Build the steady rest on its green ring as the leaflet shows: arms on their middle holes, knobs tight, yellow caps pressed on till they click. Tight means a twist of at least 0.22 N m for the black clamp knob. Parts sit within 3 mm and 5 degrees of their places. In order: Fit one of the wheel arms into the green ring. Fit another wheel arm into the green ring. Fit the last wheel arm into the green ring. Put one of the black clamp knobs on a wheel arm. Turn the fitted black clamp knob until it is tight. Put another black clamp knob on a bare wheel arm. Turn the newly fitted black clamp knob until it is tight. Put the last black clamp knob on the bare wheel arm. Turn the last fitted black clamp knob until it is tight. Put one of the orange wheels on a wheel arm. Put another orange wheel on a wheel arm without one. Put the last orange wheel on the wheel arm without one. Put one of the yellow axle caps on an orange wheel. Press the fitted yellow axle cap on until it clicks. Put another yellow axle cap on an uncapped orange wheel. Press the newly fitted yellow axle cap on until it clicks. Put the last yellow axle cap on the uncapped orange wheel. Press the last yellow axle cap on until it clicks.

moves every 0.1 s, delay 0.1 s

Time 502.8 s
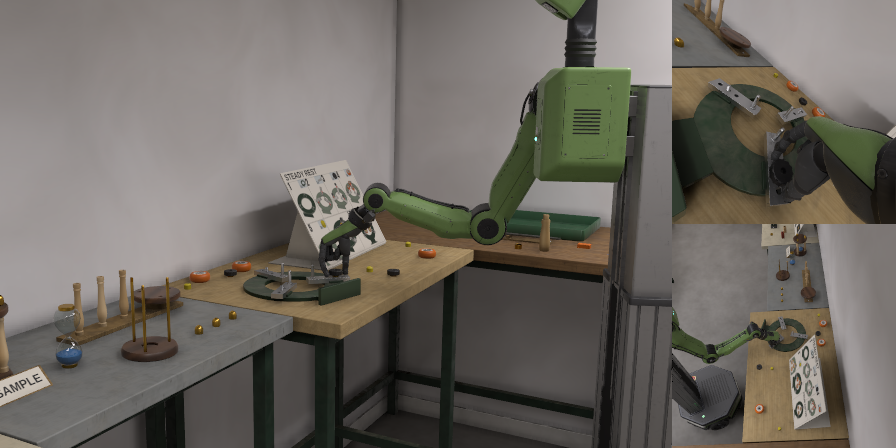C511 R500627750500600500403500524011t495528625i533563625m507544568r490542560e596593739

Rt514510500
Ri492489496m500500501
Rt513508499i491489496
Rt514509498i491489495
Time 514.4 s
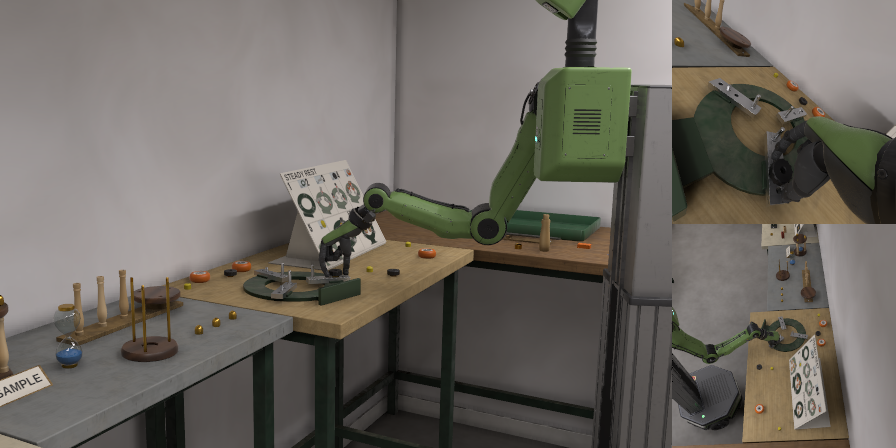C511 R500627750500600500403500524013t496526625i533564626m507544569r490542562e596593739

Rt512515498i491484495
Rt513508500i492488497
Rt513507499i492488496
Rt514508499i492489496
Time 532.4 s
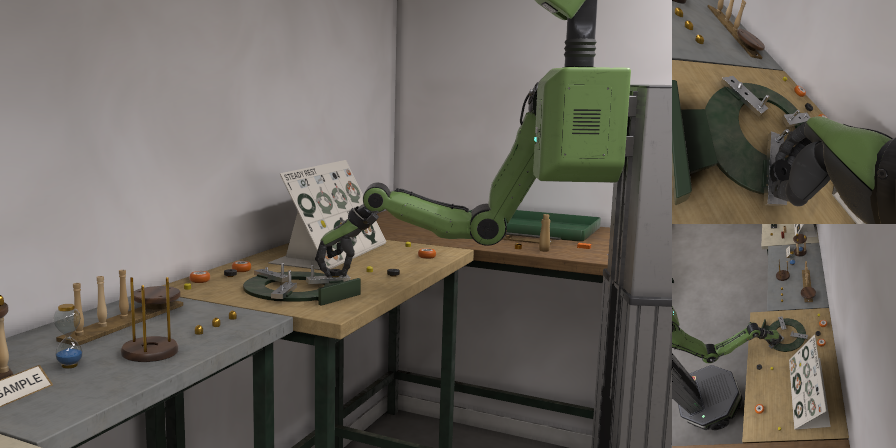C511 R500626749501600505401500516025t514526624i525566625m506567625r490542556e596593738

R501498502493511501500
R500499502493511501500t508533487m500483493r500501499
R500499502493511500500
R501498502494510500500t511533487i496484494
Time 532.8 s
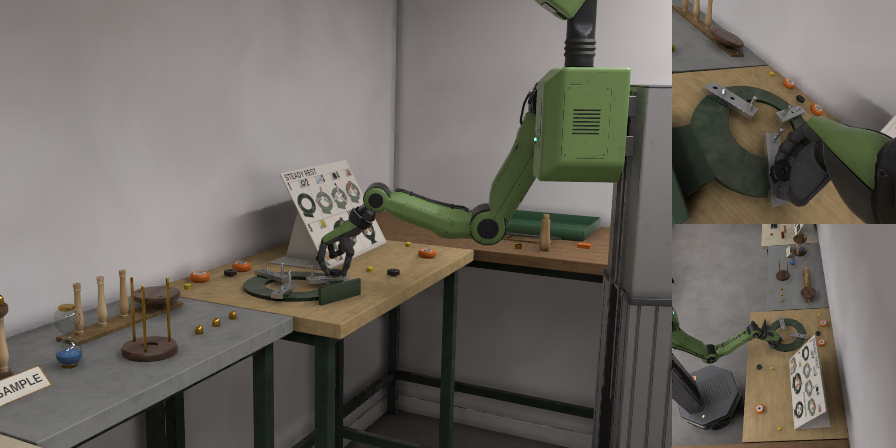C511 R500627749499600494405501532025t510526623i526565625m506567625r490542556e596593739

R501499502495508500500
hold
Rt513533487
hold
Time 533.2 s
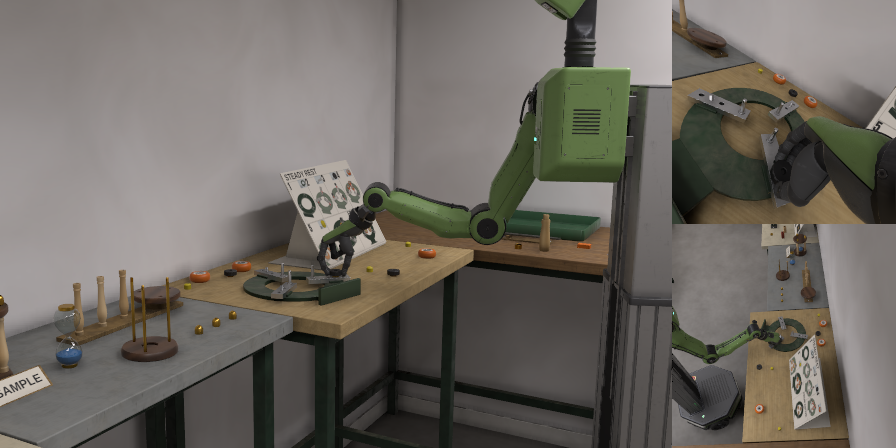C511 R500626750498599488409504541025t510526623i526565625m507567625r490543555e596593740

Rt514533487i495483494
hold
Rt515534487
R501499501
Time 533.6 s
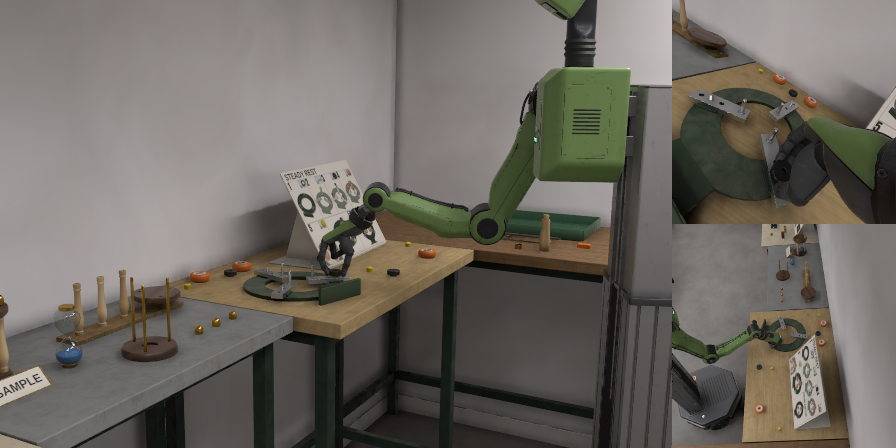C511 R500626750498599488409504541025t511526624i524565625m507567625r490543555e596593740

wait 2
Rt507518495i499491497m499491497
Rt499500500i501500500m500499500
Rt500499500i500502500m500501500
Rt500497500i499503500m500502500
Rt501497500i499503500m500503500
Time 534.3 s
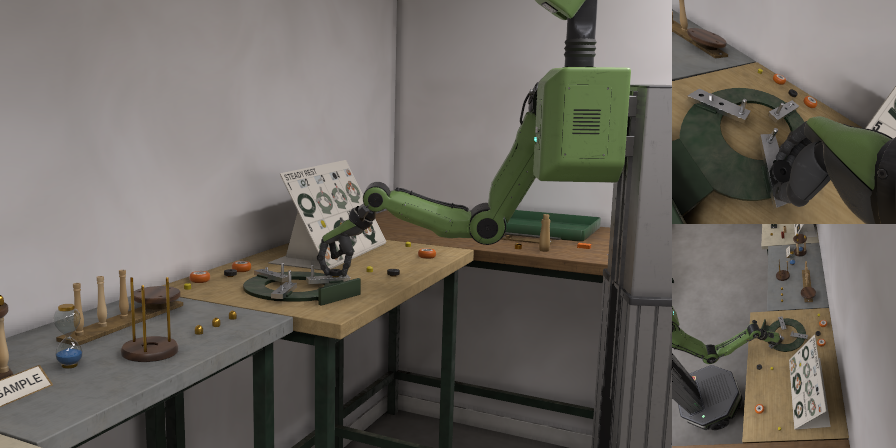C511 R500626750498599488409504541029t511524624i524567625m507569625r490543555e596593740

Rt502492500i499507500m500508500r500499503
Rt502493500i500508500m500509500r500498506
Rt502496500i500506500m500505500r500498508
Rt502499500m499500500r500498506
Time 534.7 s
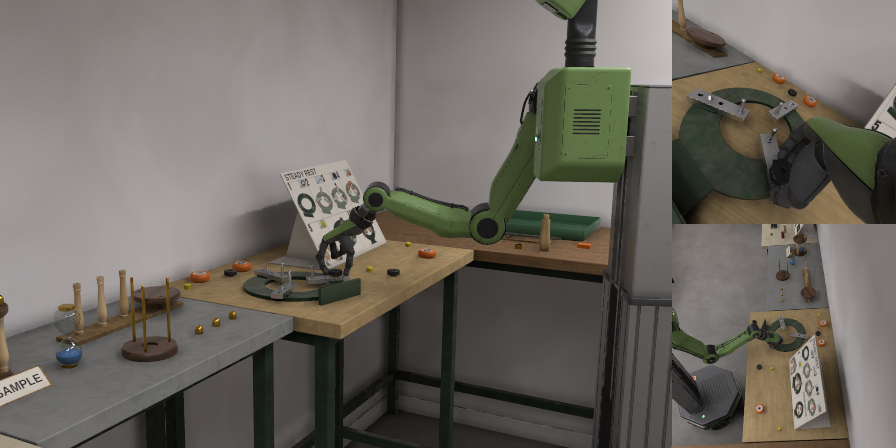C511 R501626750499599488409504542042t513518624i523574626m507576625r490542558e596593740

Rr500499505
Ri500499500
hold
hold
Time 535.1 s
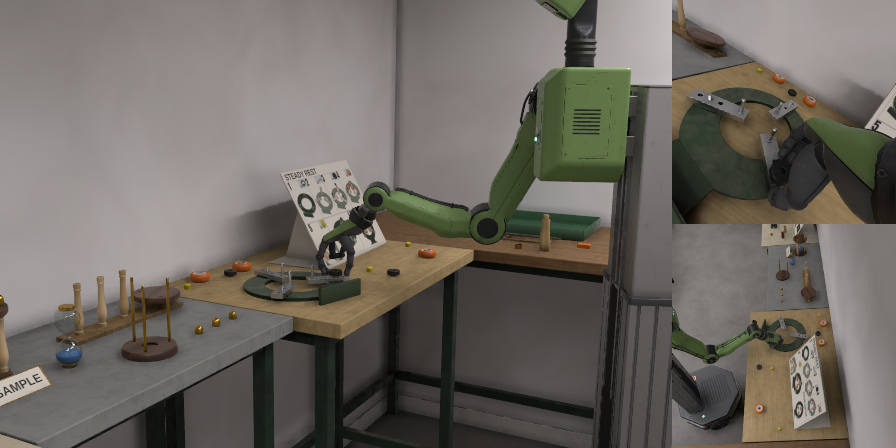C511 R501626750499599488409504542045t514517624i523577625m506576625r490540565e596593740

R500500499502496500500
R500500498505492499500
R500500498507488499500
R500500498509486499500
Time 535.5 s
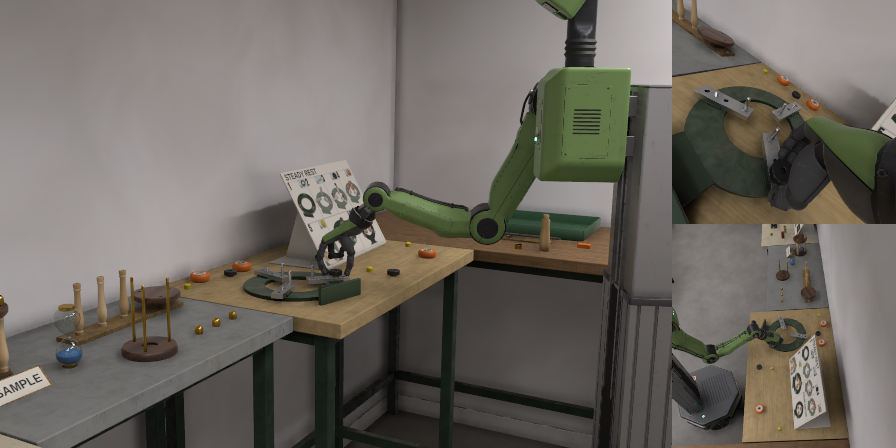C511 R501626750500600493406503534044t515517624i523576625m506576625r490540566e596593739

R500500498510485499500
R499499498510485499500
R499499498508487499500
R499500498506491500500
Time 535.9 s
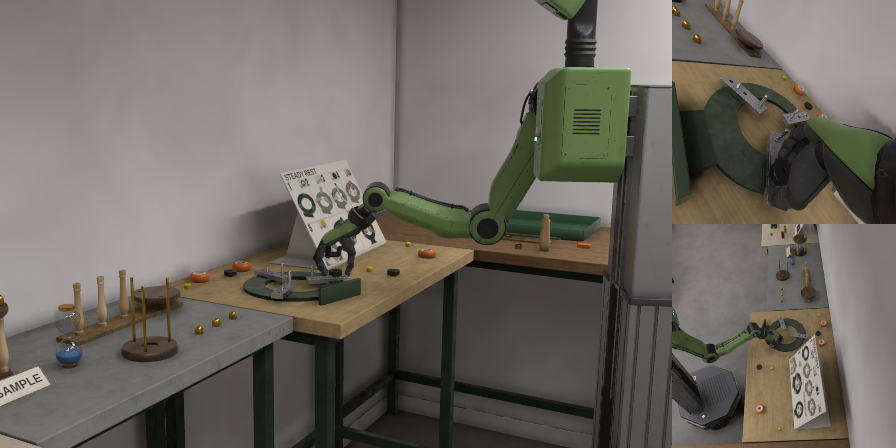C511 R501626750502600507401501513044t515517624i523576625m506576625r490540566e595593738

R500500499503495500500
hold
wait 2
Rt500505500i500495500m500496500
hold
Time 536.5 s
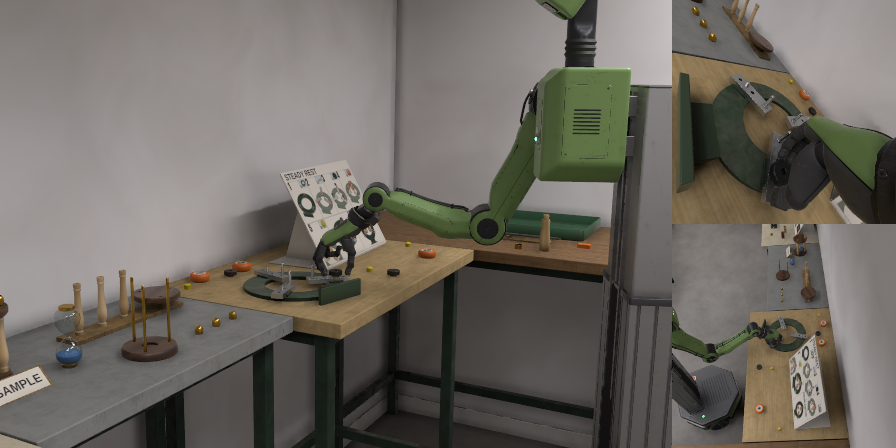C511 R501626749501599511400501507044t515517624i523576625m506576625r490540566e595593738

Ri500495500m500496500
Rt500504500i500495500m500496500
Ri500495500m500496500
Rt500503500i500495500m500496500
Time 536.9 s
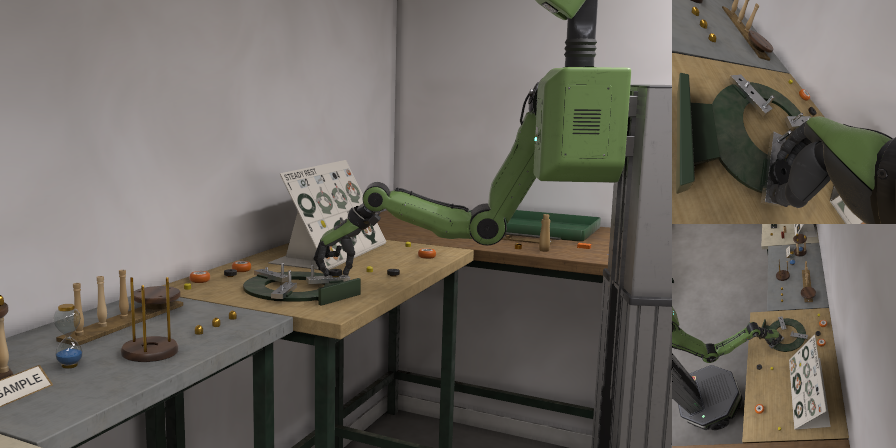C511 R501626749501599511400501507035t515521624i523571625m506572625r490540566e595593738

Rt500503500i500499499m500496500
Rt500499500i500498499m501500500
Rt501512497i499492498m500495498r500500499
Rt503525492i498486496m500489495r500500497
Rt504534487i498481494m499484493
Rt504532488r500500497
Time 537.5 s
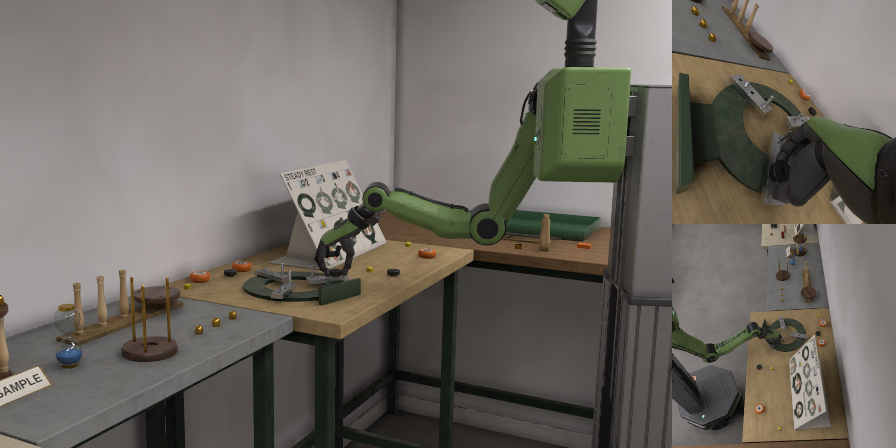C511 R500626749501599511400501507027t515525624i524567625m506568625r490540565e595593738

Rt504532488r500500497
Rm500485494
Rr500500497
Rr500501497
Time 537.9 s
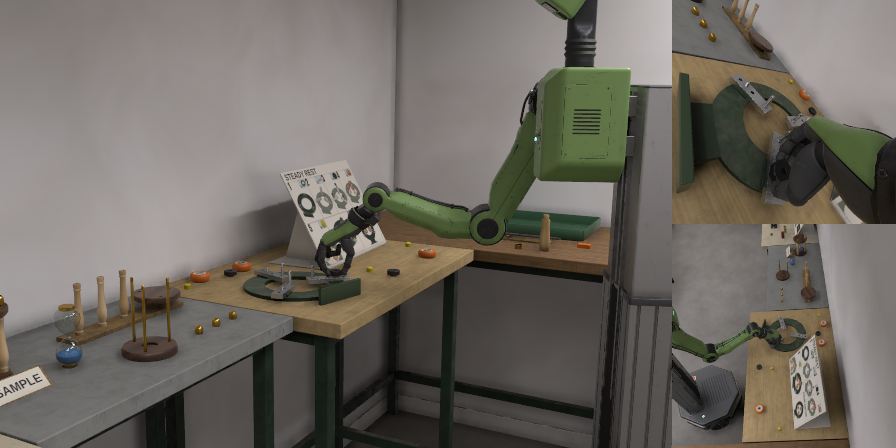C511 R501626749501599511400501507026t515526624i525566625m506567624r490540561e595593738

hold
R500500500499502500500
R500500501497505501500r500501498
R500499501495508501500
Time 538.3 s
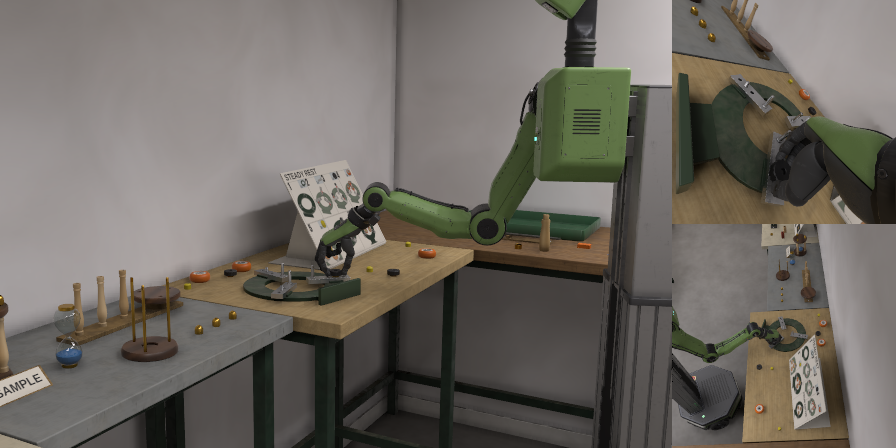C511 R501626749501599510400501508026t515526624i525566625m507567624r490541558e595593738

R500499501494510501500
R500500502493511501500t506532488r500501499
R501500502493511501500
R501500502493510501500
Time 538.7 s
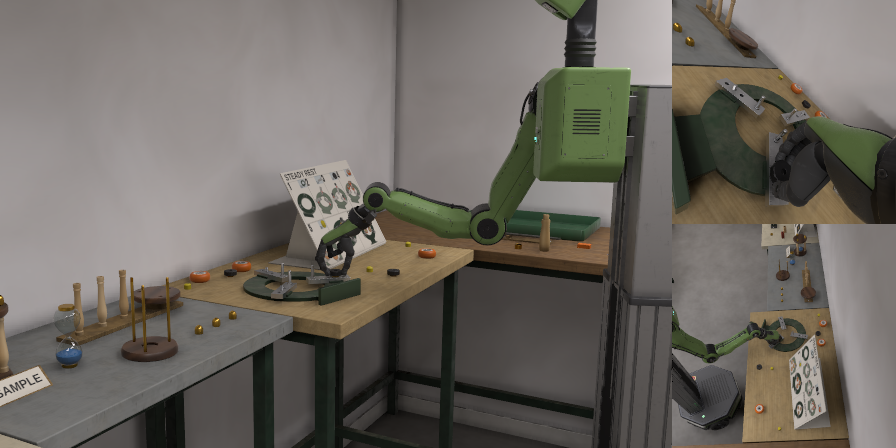C511 R500626749501600501402500521026t513526624i525565625m507568624r490542556e596593738

R500500502493510501500
R501500503494510500500t510532488m498484494
R501500503495508500500
R500500502496506500500
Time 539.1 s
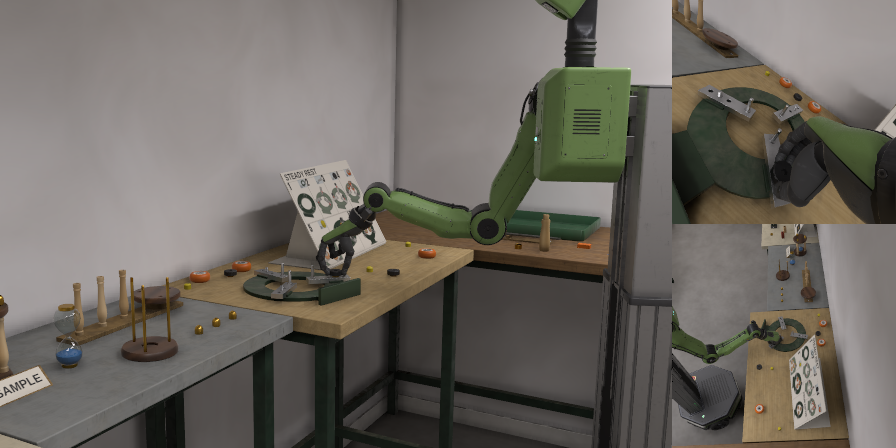C511 R500626749499600492407502536025t510526623i525565625m507568624r490543556e596593739

Rt513533488m499483494
hold
hold
Rt514533487
hold
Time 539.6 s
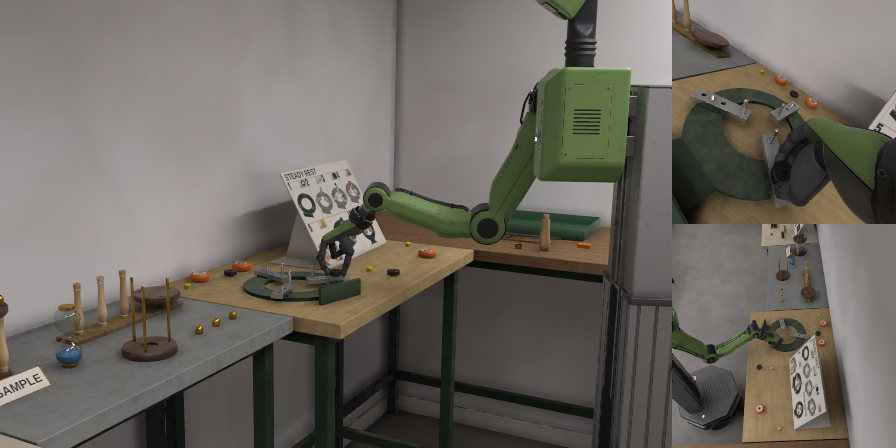C511 R500626749499599489408503540025t510526623i525564625m507568625r490543556e596593739

hold
Rt515533486i496484494
hold
hold
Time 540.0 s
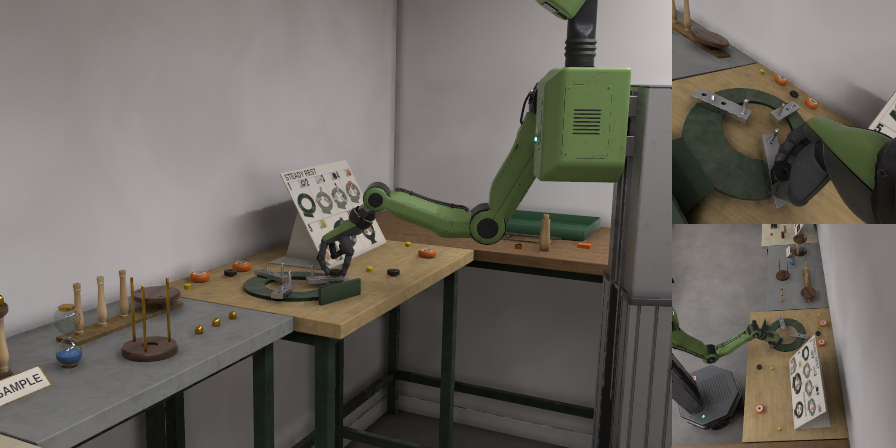C511 R500626749499599489408503540025t515526624i525564625m507568625r490543556e596593739

Rt502517495i498492497m499491497
Rt489496501i501501500m501500500
R503499503t488493501i501503500m501502500
Rt489494500i501504500m501503500
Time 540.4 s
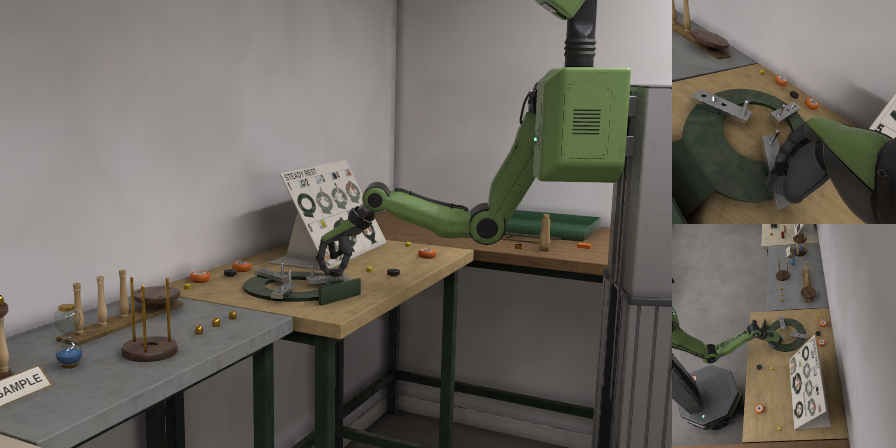C511 R500626749498599489408503540024t523527623i525564625m507568625r490543556e595593739

Rt492496500i500504500m500504500
Rt497492500i500508500m499508500r500499502
Ri499510501r500499505
Rt501496501i499507501m499503501r500499506
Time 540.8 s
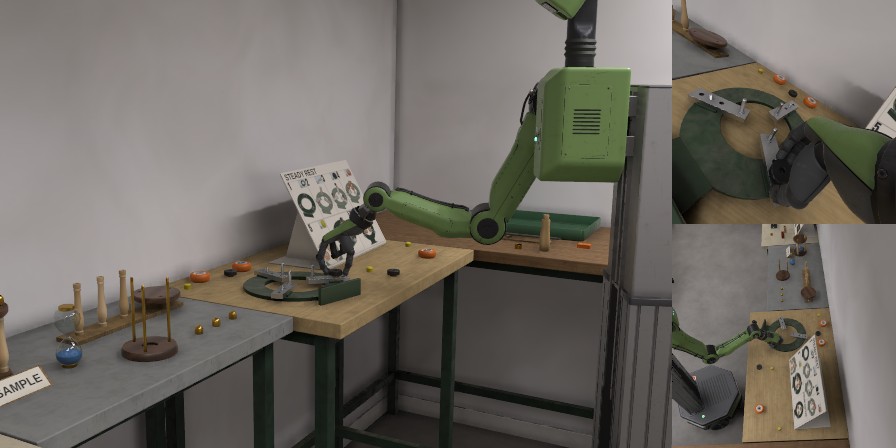C511 R501626750499599489409503541039t513519624i525572625m507575625r490542557e596593740

Ri499503500r500499506
Rt502501501r500499505
Rr500499504
hold
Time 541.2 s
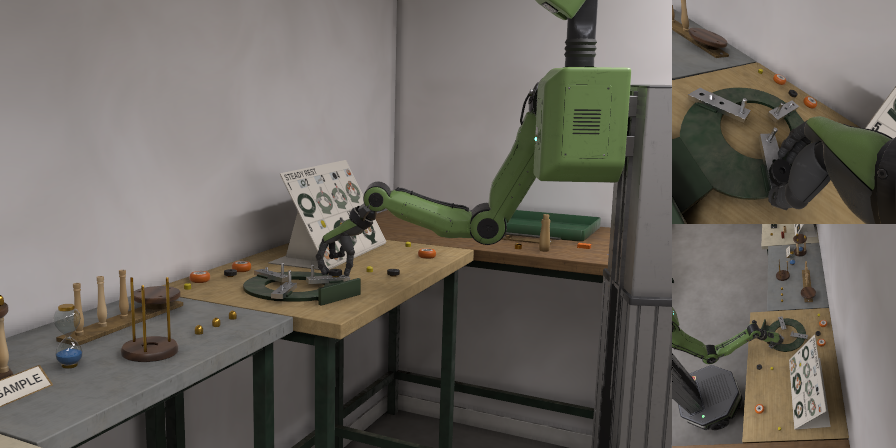C511 R501626750499599489409503541044t514517625i524577625m506576626r490541564e596593740

hold
R500490500500500500500
R500481500
R499477500500501500500
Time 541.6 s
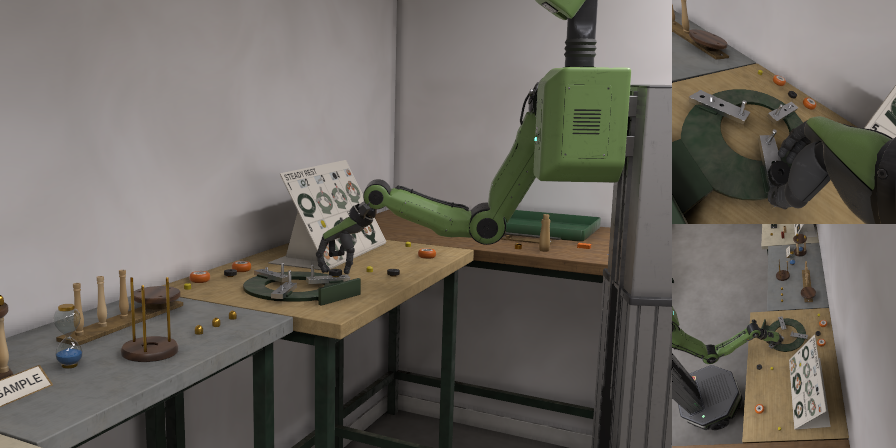C511 R501623750498599489409503541044t515517625i524577625m506576626r490540566e596593740

R500480500
R500488500
hold
hold
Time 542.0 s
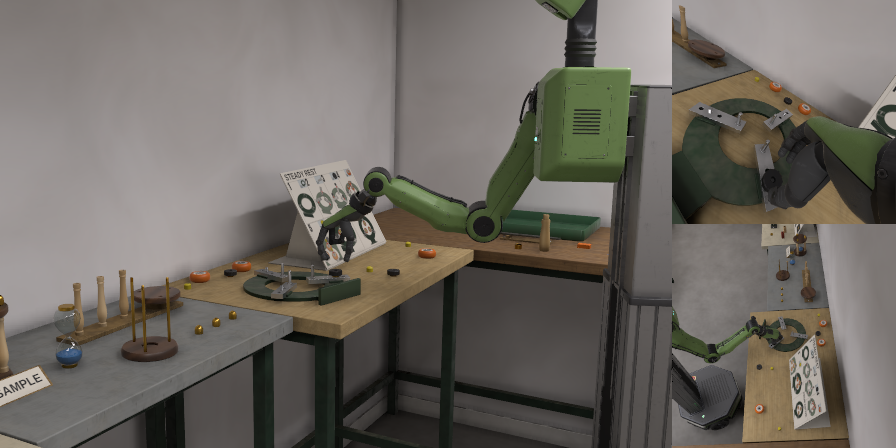C511 R501617750498599489409503541044t515517625i524577625m506576626r490540566e593592740

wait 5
Rt500499500i499501501m500499499
Rt500493501i498508502m499490495
Rt500483501i495519501m499477480
Rt500475499i494521499m500470462
Rt500477497i494520497m501479457
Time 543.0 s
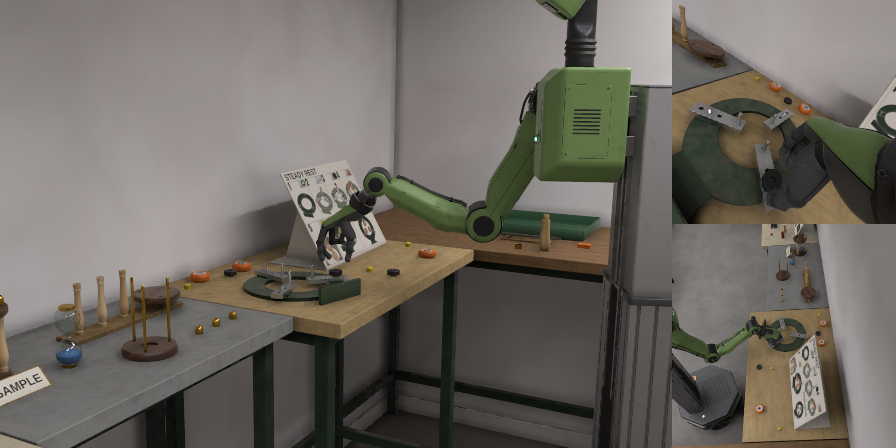C511 R501617750499599489409503541050t515511626i522585627m505565619r490540566e593592740

Ri495512497m501490470
hold
Rm500500495
Rm500500498
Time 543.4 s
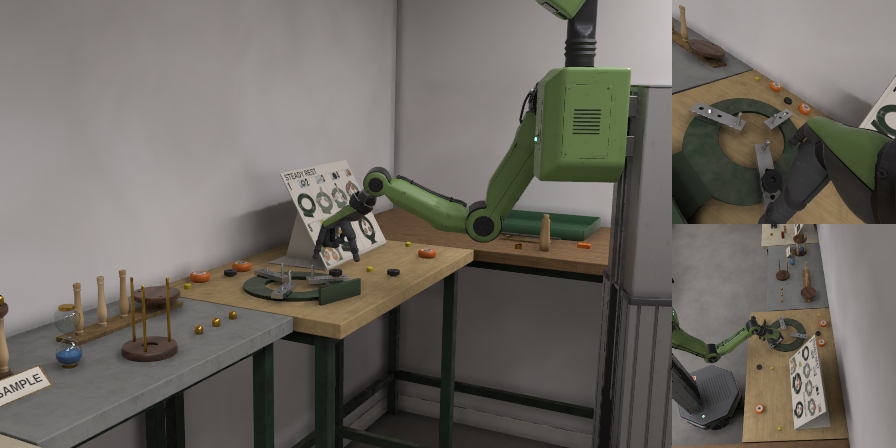C511 R501617750499599489409503541071t515488623i515606624m506543576r490540566e593592740

R505501505500502500500t500513502i500492502
R515504513501505499500t500517502i500488502
R527506523501508498500t500516501i500489501
R537506530502511498500t500511500i500488500
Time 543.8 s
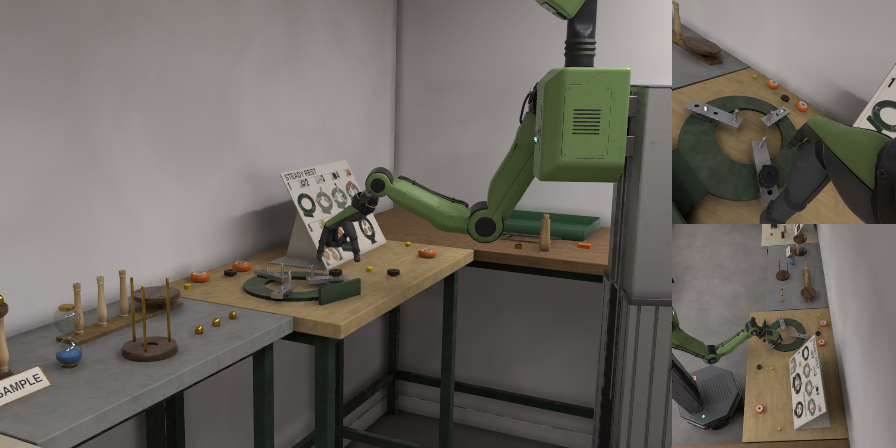C511 R503617752499599489411504544058t515498625i515599625m506543574r490540566e596593742

R543504532503512498500t500510500i500489500
R546502531503513499500t500507500i500488500
R547499529504512499500t500505500i500496500
R548496527504512498500t500503500i500496500
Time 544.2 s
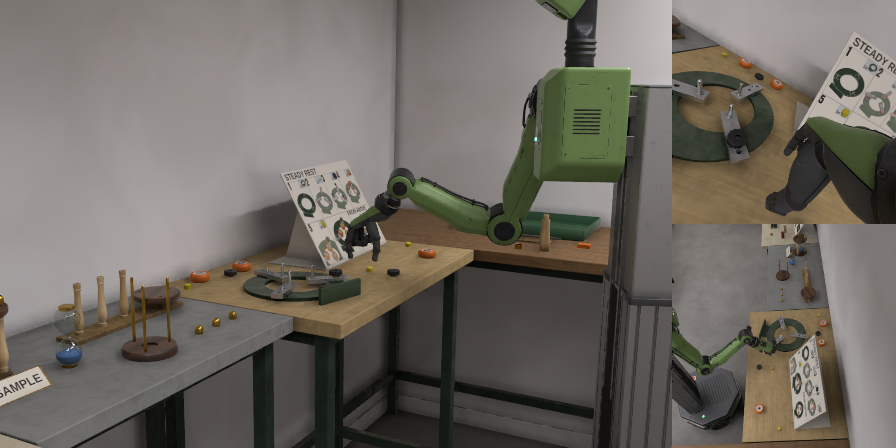C511 R521619766499600493420504560038t515511625i515584626m506543574r490540566e611595753

R544495522504510499500t500503500i500496500
R536494515504508499500t501513498i501485498m500500497r500500498
R523495509502505499500t500502500i500496500m500501500r500500501
R509498504t500498500i500502500m500500501r500500501
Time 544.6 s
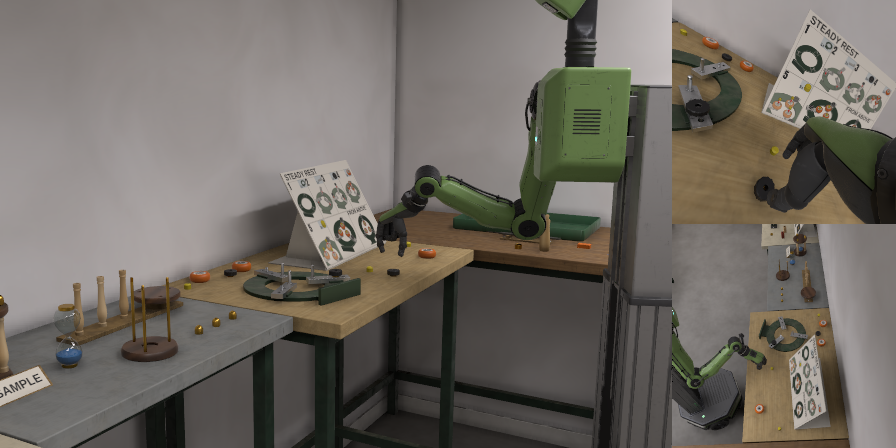C511 R540617775499600499430501571029t515516624i515577625m506543574r490540565e628593764

Rm500500502
R500500500i500504500
hold
R499504498500498500500
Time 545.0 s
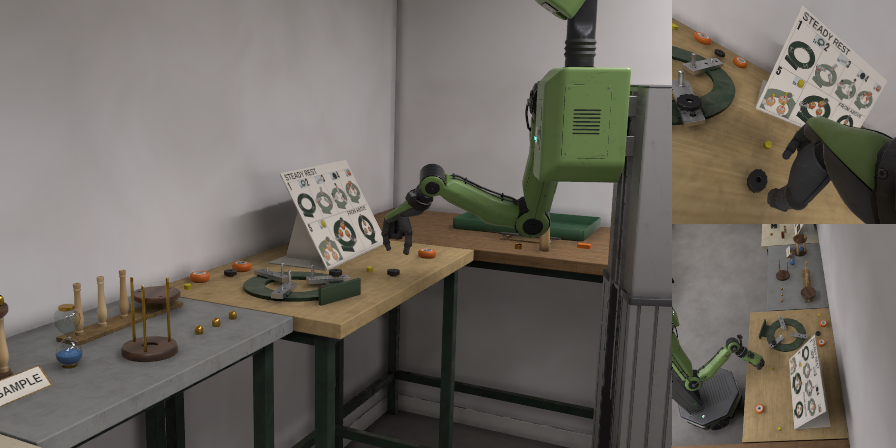C511 R542617776500600500431500573031t515515624i515579625m506543574r490540566e630593766

R496513496500494500500
R494522494500492500500
R494530494500491500500
R497530496500492500500
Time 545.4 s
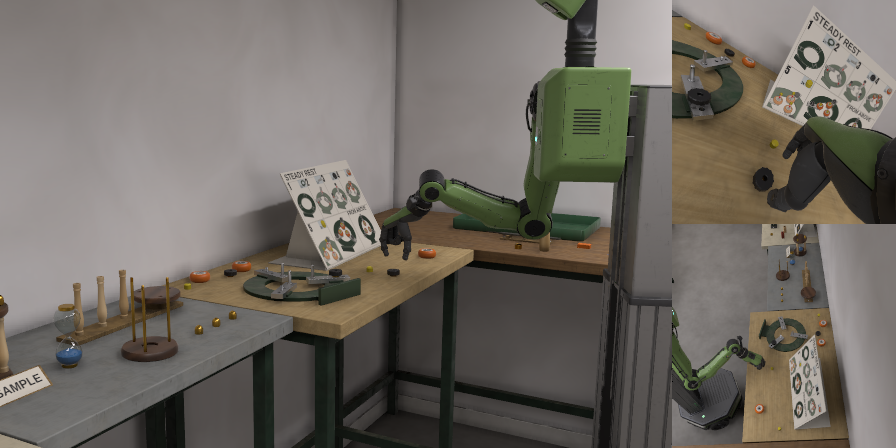C511 R541622775500600500426500568032t515515624i515579625m506543574r490540566e631594763

R499522498
R500512499500498501500
R500504500
hold
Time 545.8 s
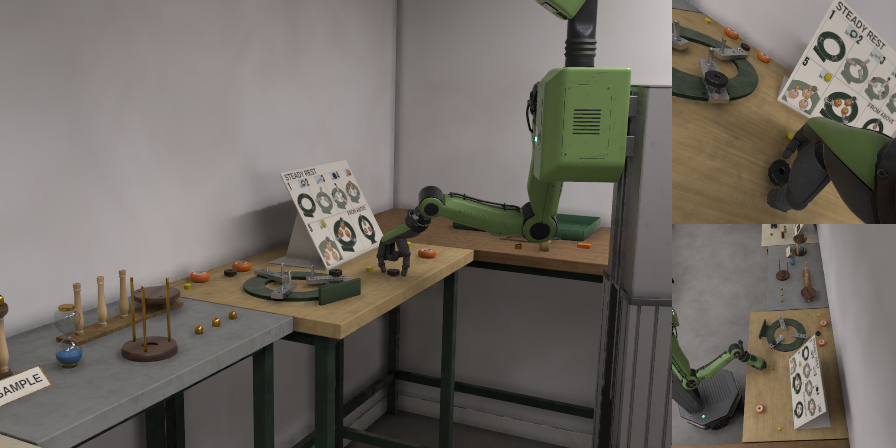C511 R540632774500600500421500562032t515515624i515579625m506543574r490540566e633595760

hold
hold
Rt500506500i500495500
hold
Rt500506500i500495500
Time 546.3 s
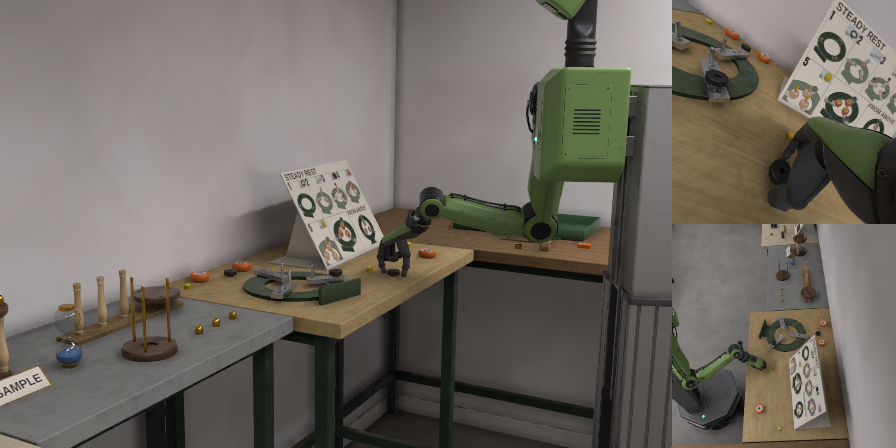C511 R540632774500600500421500561028t515517624i515577625m506543574r490540566e633595760

Rt500505500i500495500
Rt500504500i500495500
Rt500504500
Rt500504500i500495500
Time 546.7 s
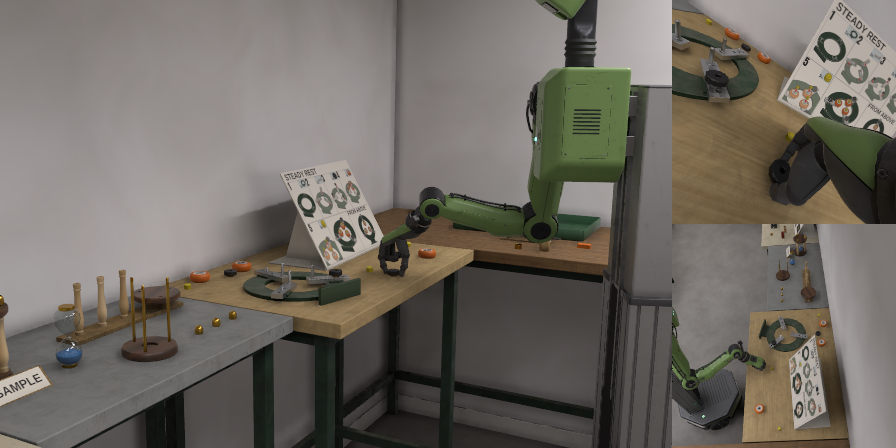C511 R540632774500600500421500561020t515523625i515571625m506543574r490540566e633595760

Rt500505500i500495500
Rt500502499i500498499
Rt501507498i501493498m500500498r500500498
Rt501513497i501488497m500500497r500500497
Rt501515497i501486497
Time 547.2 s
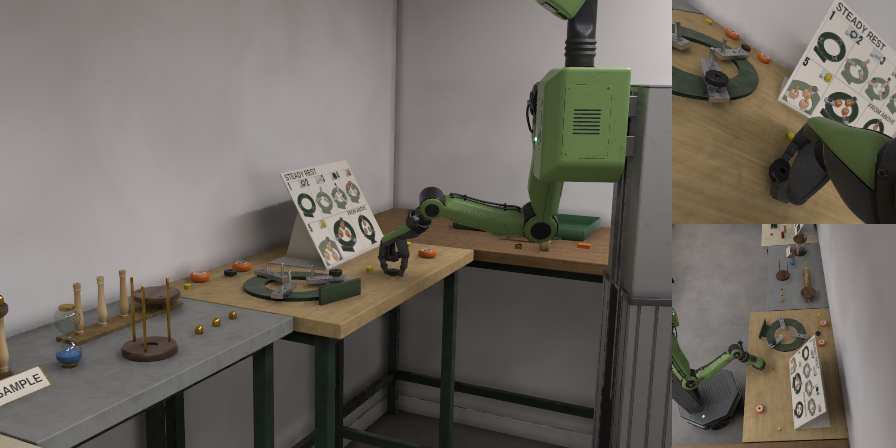C511 R540632774500600500421500561017t515525624i516569625m506544574r490540565e633595760

Rm500500497r500500497
Rm500500497r500500497
Rm500500497
Rm500500497r500500497
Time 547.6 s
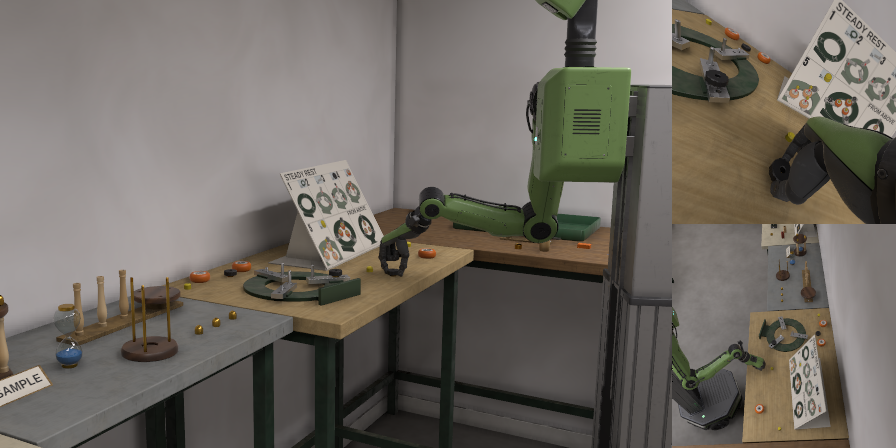C511 R540632774500600500421500561016t515526624i515569625m506544570r490540561e633595760

hold
Rm500500497r500501497
hold
Ri502486496m500500497r500501498
R500493500500501500500
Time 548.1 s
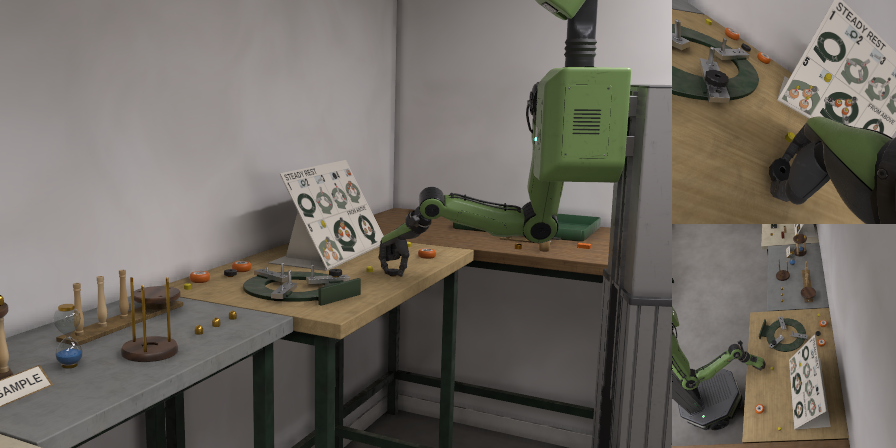C511 R540632774500600500421500561016t515526624i515569625m506544566r490541558e633595760

R500482500500503500500m500501498r500501498
R499469500500505500500
R499460502501506501500
R498460503502504503500
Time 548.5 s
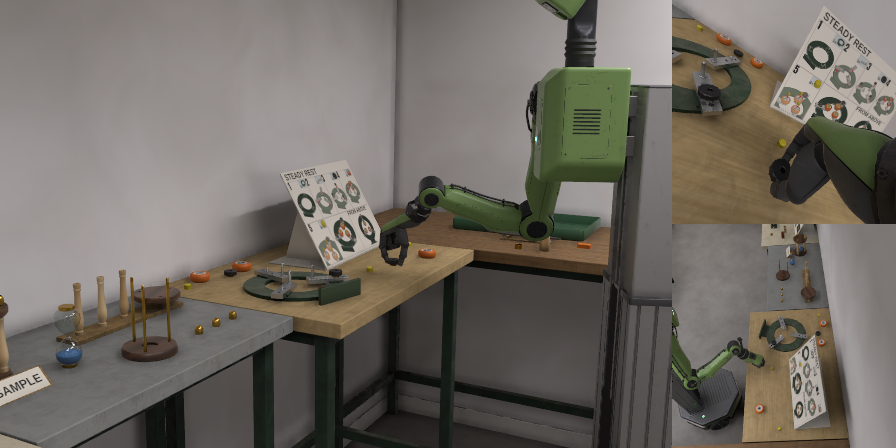C511 R540622774499600500425499566016t515525625i515569625m506545563r490542556e631594762

R498467505504501505500
R498479505503499504500
R499491502
R499498500500500501500t500514496m500501499r500501500
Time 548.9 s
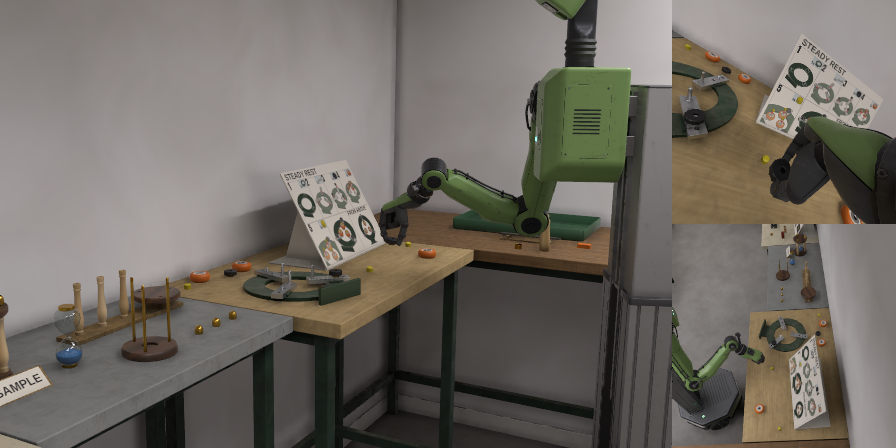C511 R539610776493600505426492567016t515525625i515569625m506545563r490542556e629592767

hold
hold
B504500504
B516500514
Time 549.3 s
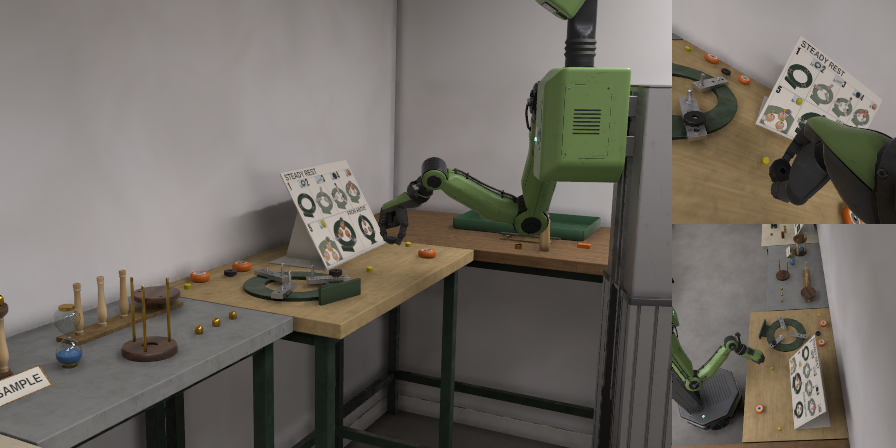C511 R539610776493600504426492567017t514525624i515568625m506546563r490543556e629592767

B531501528
B544502540
R493502499 B552502547
B554502548
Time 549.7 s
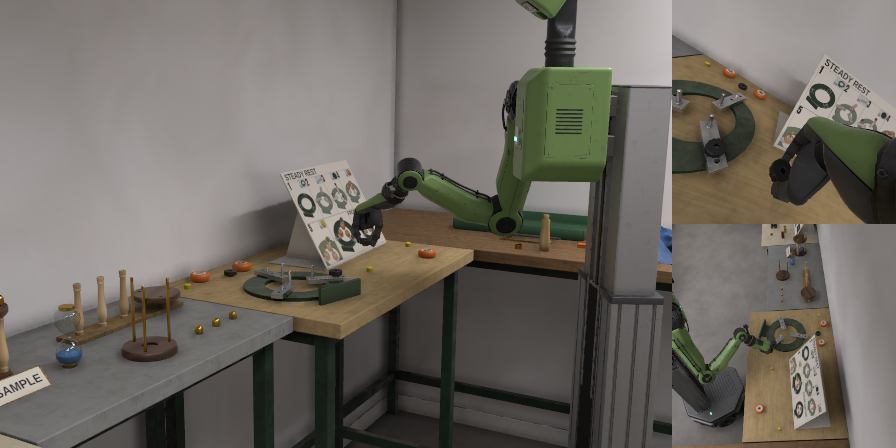C511 R516610767492600504420492559017t514525624i515568625m506546562r490543556e611592766

B550502545
B539501536
B525501522
B510500511
